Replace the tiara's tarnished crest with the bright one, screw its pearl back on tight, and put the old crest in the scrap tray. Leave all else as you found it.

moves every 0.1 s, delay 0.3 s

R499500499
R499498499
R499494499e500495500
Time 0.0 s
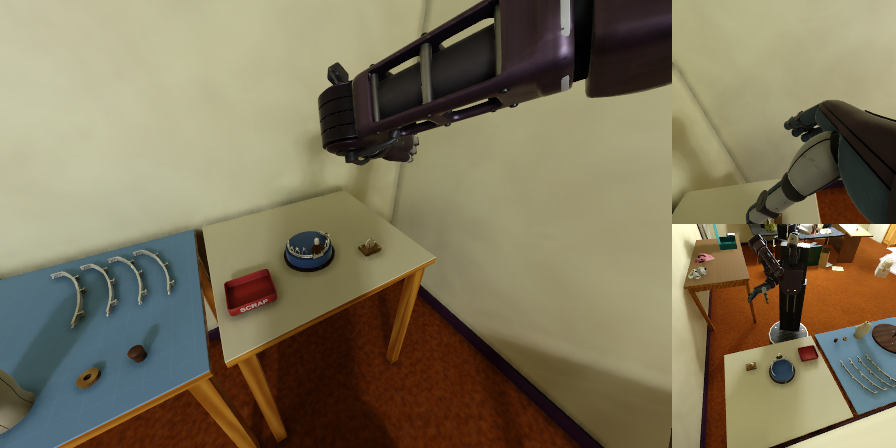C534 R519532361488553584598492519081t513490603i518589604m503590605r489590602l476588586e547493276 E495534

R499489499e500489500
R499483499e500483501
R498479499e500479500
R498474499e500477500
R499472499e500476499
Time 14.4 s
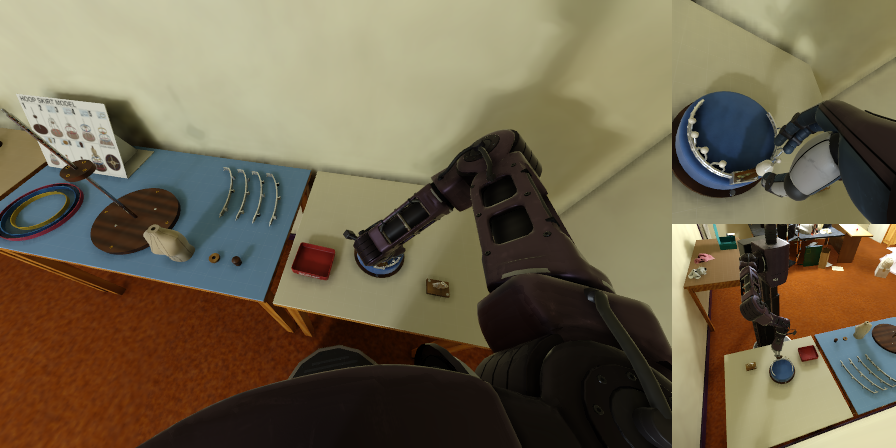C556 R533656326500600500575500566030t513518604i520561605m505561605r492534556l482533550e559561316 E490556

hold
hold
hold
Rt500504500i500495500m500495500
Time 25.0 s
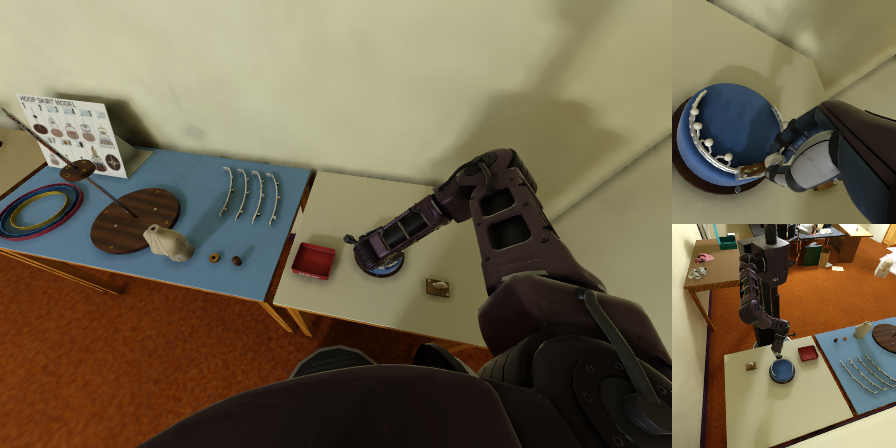C556 R534660326500600500576500565010t512526605i521549606m505549606r492534556l482533550e561568314 E490556

R499500500500497500500m500495498l501501498
R499500500500485500500r500500498l501500498
R499500500500470500500t501509497r500500498e520500492
R499500500500455500500t501510497r500500498l500500498e538504482
R499500499500445501500r500500498l500500498e553504472
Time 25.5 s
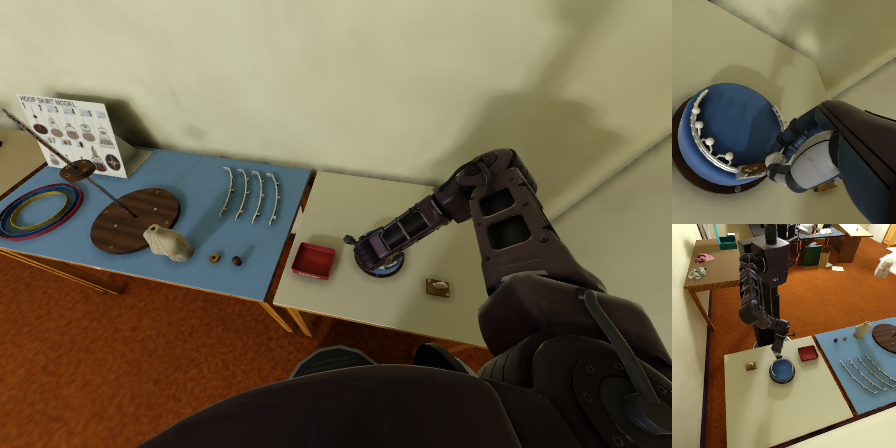C556 R534660326500600500575500566008t513528604i520549605m505548605r492534553l482533548e561568314 E490556

R499500499500440501500t501512496i500495498r500500498e557504464
R499500499500439500500t501513496i499494498m499494498r500500498l500501498e553502461
R499500500501438500500r500501498e544498464
R499500500501437500500
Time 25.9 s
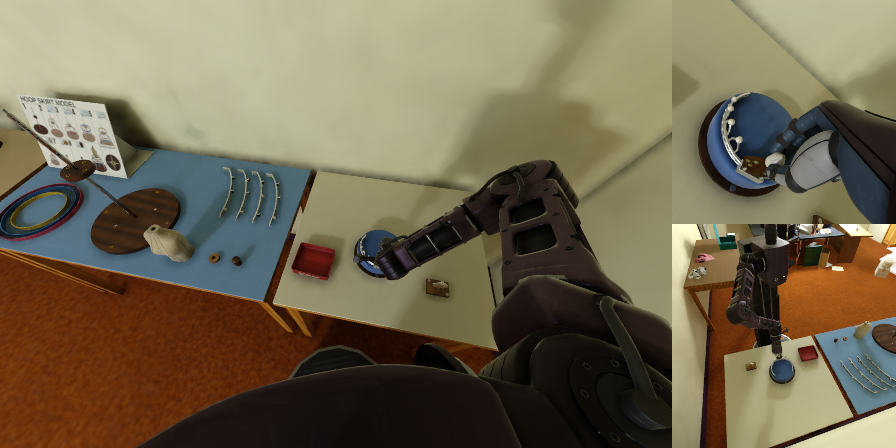C556 R533660326500600499531501595008t513528604i519549605m505548605r492534551l482533545e574568308 E490556

R499500500501438501500i499494498r500501499l500501499
R499500500500438501500
R498500500500439500500
R498500500500439500500r500501499
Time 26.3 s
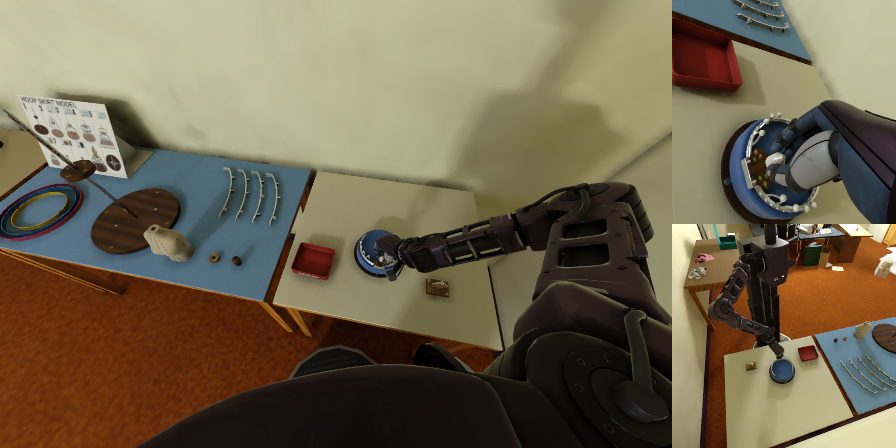C556 R533660326500600500443500582008t512528604i519549605m505547605r492534548l482534543e590567297 E490556

R498499500500438500500e481506515
R498499500499438500500e481517512
R499500500499439499500
R499500499500439499500
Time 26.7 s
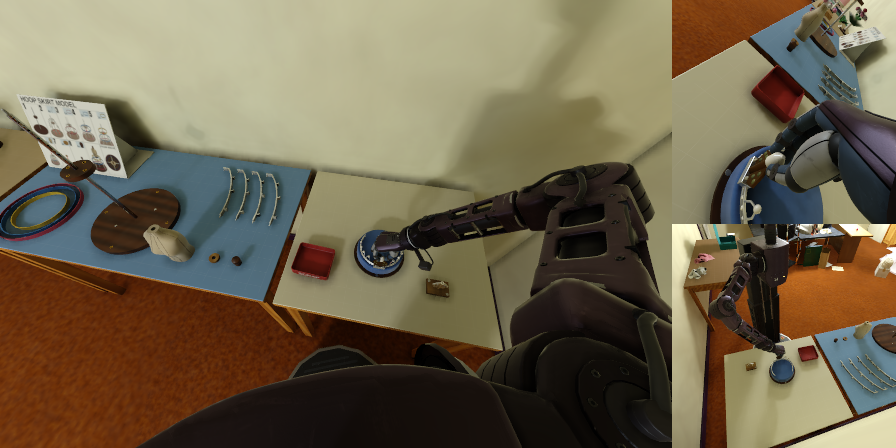C556 R533660326499600501401499513008t513528604i520549605m505547605r492535548l482535543e587562300 E490556

R498500499500438499500
R498500499500439500500
R498500499500439500500
R498500499500439500500
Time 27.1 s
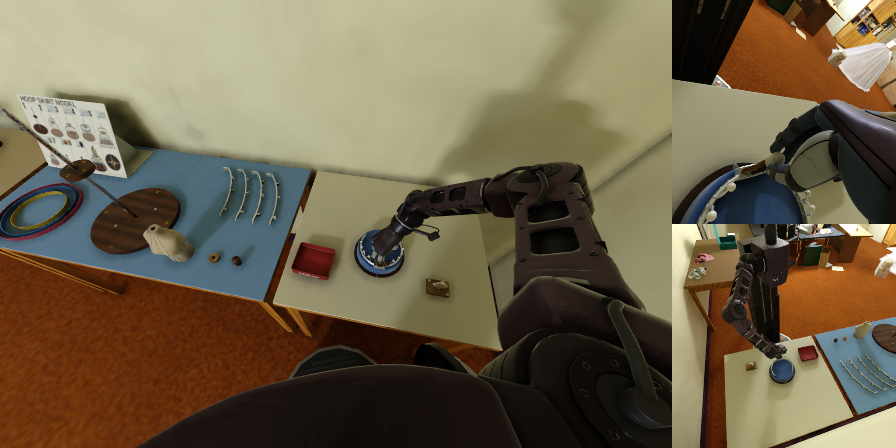C556 R533660326499600500423500436007t513528604i520549605m505547605r492535547l482535543e578567306 E490556

R498500499500439499500
R499500499500439499500t499512496r499501499
R499500499501439500500
R499500499501438500500
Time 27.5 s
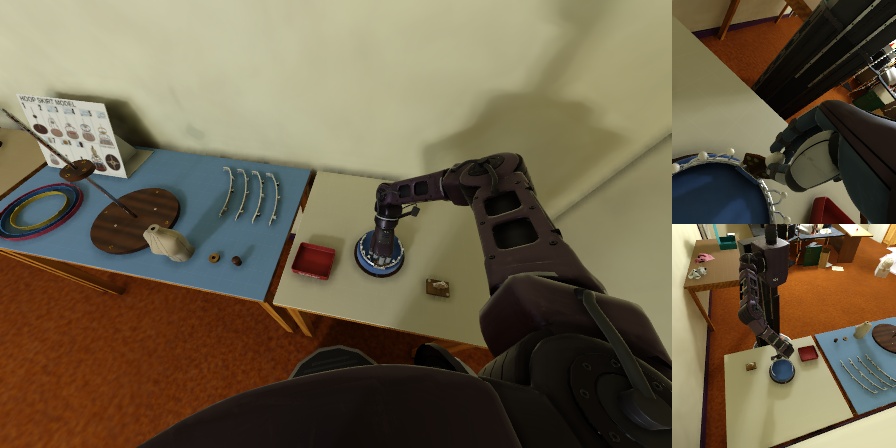C556 R533660326499600500494500400007t513529604i520549605m505547605r492535547l482535543e562569313 E490556

R499500499500438500500
R499500499500438499500e479485506
R499500499500438500500
R500500499501441500500
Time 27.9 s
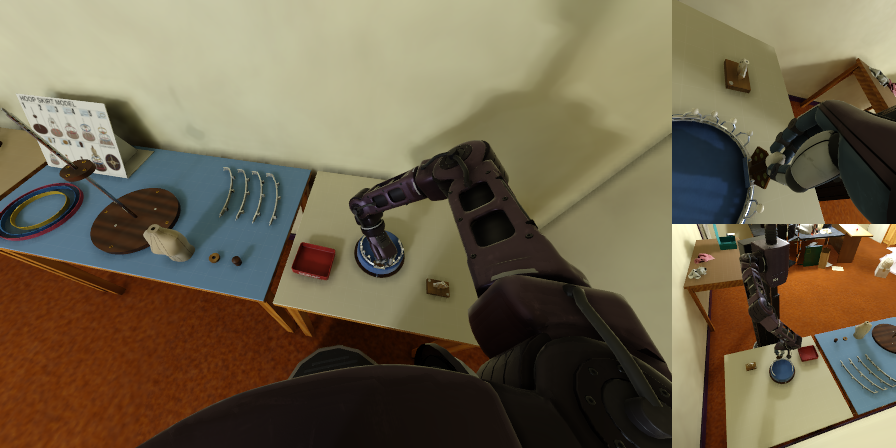C556 R533660326499600500569501428007t512529604i520549605m504547605r491536547l482535543e551566317 E490556

R500500499500450500500e499493501
R499500499500462500500e507500499
R499500500500478500500
hold
